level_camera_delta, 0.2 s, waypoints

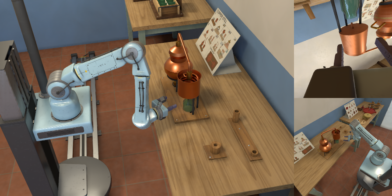R 76 1063 1265, 83 6 55, -56 0 83, 72. Base. Camera 1176, -3 62 78, 100 6 0

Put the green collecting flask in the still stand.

done
